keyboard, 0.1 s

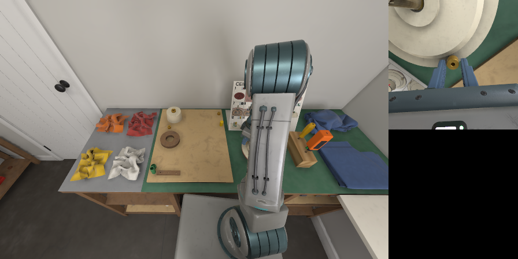R 276 629 447, 0 100 0, -63 0 -78, 26. Base. Camera 716, 0 77 64, 100 0 0

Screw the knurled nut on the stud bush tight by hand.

> f1 q4
